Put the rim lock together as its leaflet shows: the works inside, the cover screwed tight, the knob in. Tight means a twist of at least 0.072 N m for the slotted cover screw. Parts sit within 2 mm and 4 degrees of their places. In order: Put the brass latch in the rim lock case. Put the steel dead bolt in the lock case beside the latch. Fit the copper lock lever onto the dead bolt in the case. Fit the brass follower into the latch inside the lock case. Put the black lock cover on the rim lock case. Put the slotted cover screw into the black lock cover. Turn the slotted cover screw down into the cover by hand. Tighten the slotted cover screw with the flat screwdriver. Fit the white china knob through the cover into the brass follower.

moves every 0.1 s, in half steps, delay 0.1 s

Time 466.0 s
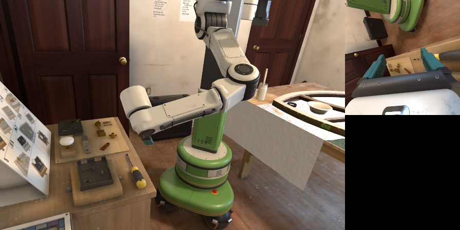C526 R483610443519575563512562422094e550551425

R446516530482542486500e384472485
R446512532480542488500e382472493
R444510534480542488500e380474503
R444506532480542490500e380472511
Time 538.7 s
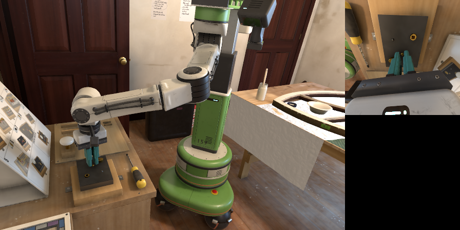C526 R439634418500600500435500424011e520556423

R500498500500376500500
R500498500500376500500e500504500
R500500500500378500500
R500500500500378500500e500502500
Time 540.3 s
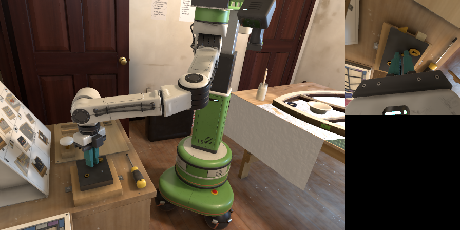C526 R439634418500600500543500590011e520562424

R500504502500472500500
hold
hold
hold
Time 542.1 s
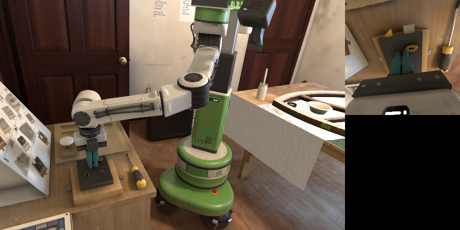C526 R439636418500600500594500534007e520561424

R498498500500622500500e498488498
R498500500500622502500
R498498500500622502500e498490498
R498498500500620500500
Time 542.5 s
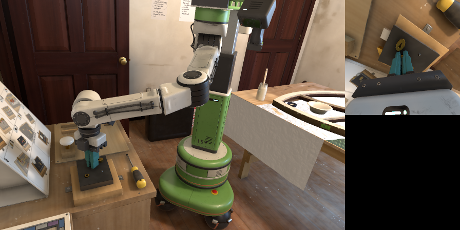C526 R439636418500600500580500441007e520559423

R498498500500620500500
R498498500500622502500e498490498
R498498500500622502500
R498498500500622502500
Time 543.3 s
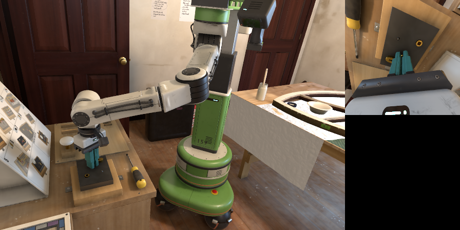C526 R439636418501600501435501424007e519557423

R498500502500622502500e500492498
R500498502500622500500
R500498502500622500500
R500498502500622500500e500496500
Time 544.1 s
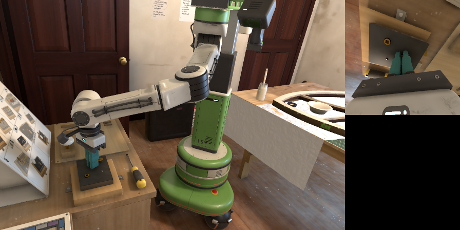C526 R439636418501600499421501561007e519556423

hold
R500498502500500500510
R500498502500500500504
hold
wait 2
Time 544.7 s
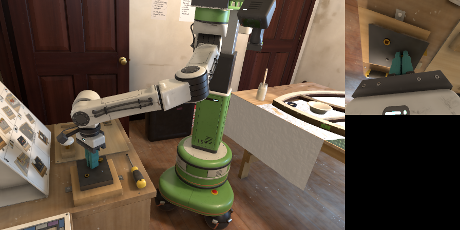C526 R439636418501600500421500561009e519556423

R500500500
R500498498500490500500
R500492500500452500500e502496500
R500484500500410500500e504488498
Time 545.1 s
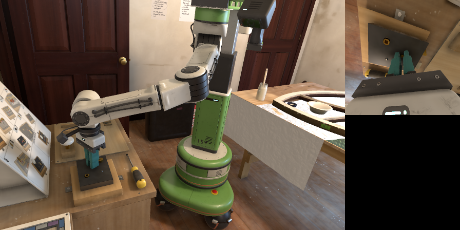C526 R439636418501600500417500556011e519555423

R500486500500386500500e502492498
R500494500500380500500e502502500
R500498500500378500500
R500500500500376500500e500504500
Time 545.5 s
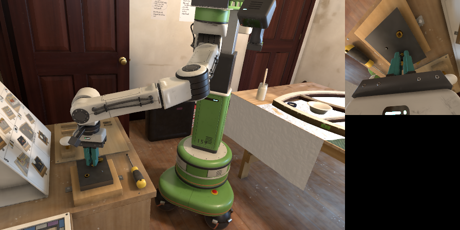C526 R439634418500600501400500490011e519555423

R500500500500376500500
R500498500500378500500
R500498500500378500500e500502500
R500500500500376498500
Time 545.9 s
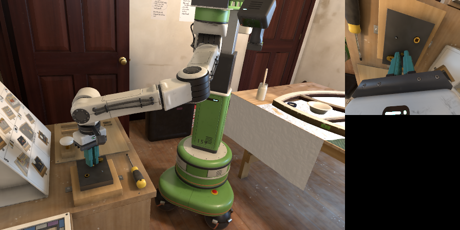C526 R439634418500600501454500411011e520556423

R500500500500376500500e498502500
R500500500500376500500
R500498500500376500500e500502500
R500500500500376500500
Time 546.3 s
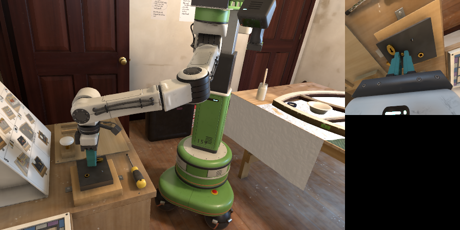C526 R439634418500600500530500405011e520557423

R500500500500378500500
R500500500500378500500e502508502
R502498500500376500500
R502498500500376500500e502502500
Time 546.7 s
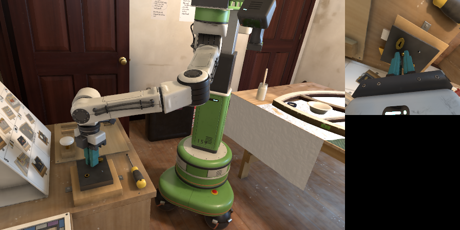C526 R439634418500600500596500473011e520559423

R500500500500376500500
R500500500500378500500e500502500
R500500502500378500500
R502500500500378500500
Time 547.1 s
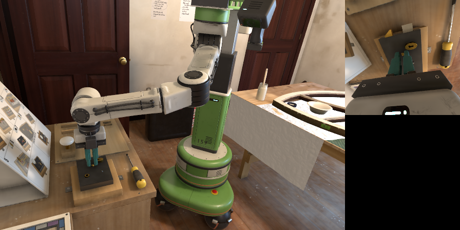C526 R439634418500600500582500558011e520560423

R500508502500378500500e502514504
R500514500500388500500e500512504
R500512500500430500500
hold
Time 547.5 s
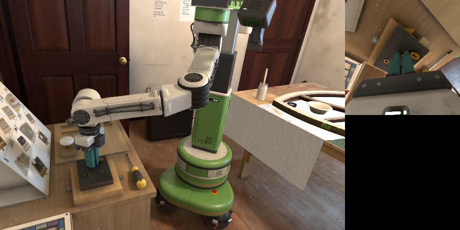C526 R439636418500600500514500599011e520563424

R500498500500496500500
hold
hold
R500500500498500500488
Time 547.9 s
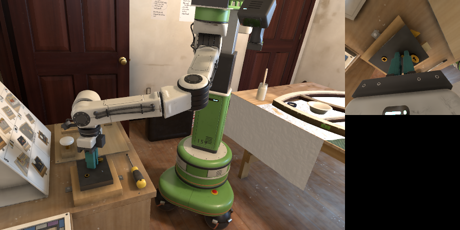C526 R439636418500600500509500600011e520563424

hold
hold
hold
hold
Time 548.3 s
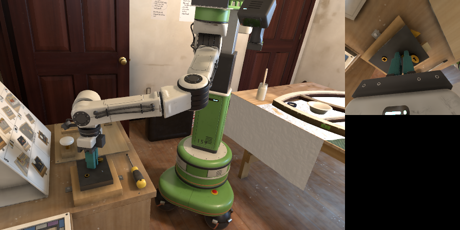C526 R439636418500600500509500600008e520563424

hold
R500498500500526500500
R500498500500572500500
R500498500500608500500e500492498
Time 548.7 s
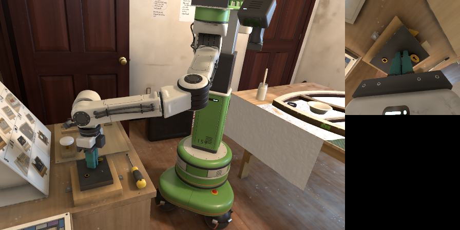C526 R439636418500600499532500595007e520563424

R500498500500620500500e498486496
R500498500500622500500
R500498500500622500500e498490498
R498498498500622500500
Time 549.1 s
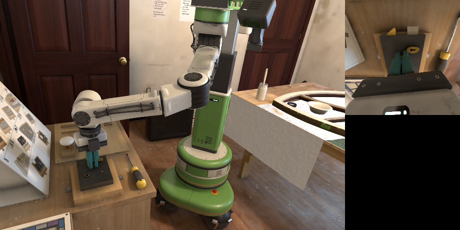C526 R439636418500600500588500547007e520561424

R498498498500622500500e496488498
R498498498500622500500
R498498498500622500500e496488498
R498498500500622500500
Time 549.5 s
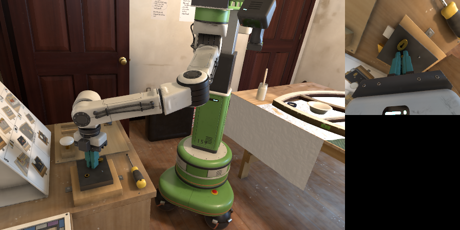C526 R439636418500600500592500462007e520559423

R498498500498622502500
R498498500498622502500e498496500
R498498500500622500500
R498498500500622500500e494492500
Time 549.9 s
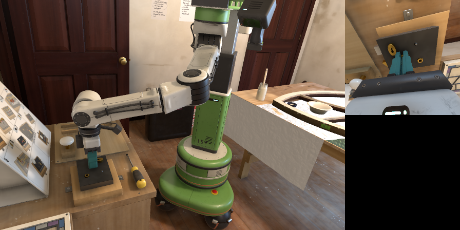C526 R439636418500600500530500405007e520558423

R498498500500624502500
R498498500500624502500e498492498
R498498502500622500500
R498498502500622500500e496494500
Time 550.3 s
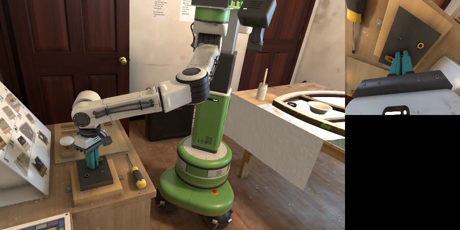C526 R439636418500600501445501416007e519557423

R498498502500622502500
R498498502500622502500e500490498
R498498502500622502500
R500498502500622500500
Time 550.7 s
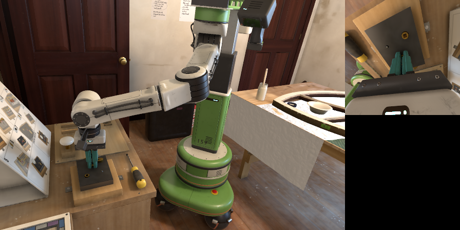C526 R439636418500600500400500499007e519556423

R500498502500622500500e498496500
R500498502500596500500
R500498502500550500500
hold
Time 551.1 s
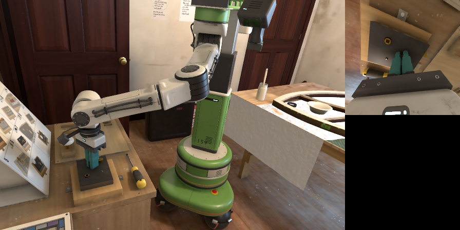C526 R439636418500600500420500560007e519555423

hold
hold
R500498502500500500510
R500498502500500500504
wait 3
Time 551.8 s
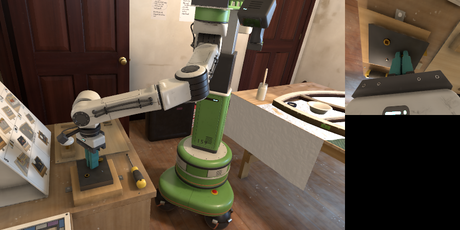C526 R439636418500600500421500561012e518555423

hold
R500496500500474500500
R500486500500430500500e502490498
R500484500500396500500e502490498
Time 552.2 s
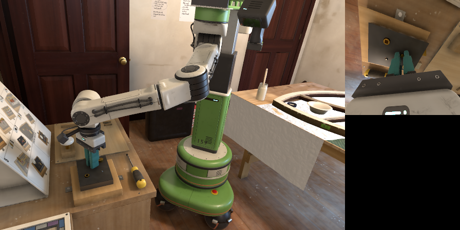C526 R439636418500600500417500556011e519555423

R500490500500382500500e502498500
R500498500500378500500e500502500
R500500500500378500500
R500498500500378500500
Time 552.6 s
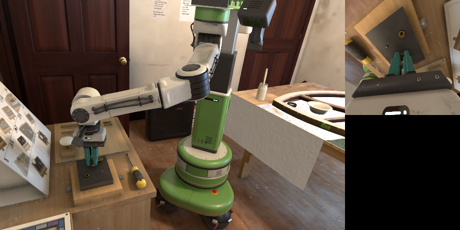C526 R439634418500600500405500469011e519555423

R500498500500378500500e502500500
R500500500500378500500
R498500500500378500500
R500500500500378500500e500502500
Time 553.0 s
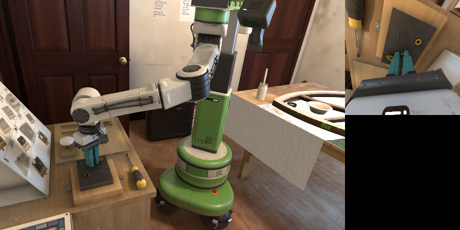C526 R439634418500600500463500407011e519556423

R500498500500378500500
R500498500500378500500
R500500500500378500500e502508502
R500500498500376500500
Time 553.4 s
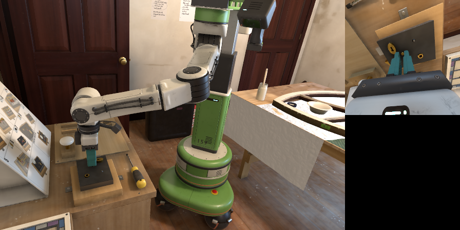C526 R439634418500600500548500412011e520557423

R500498500500376500500e502500500
R502500500500378500500
R502498500500378500500e502502500
R502500502500378500500
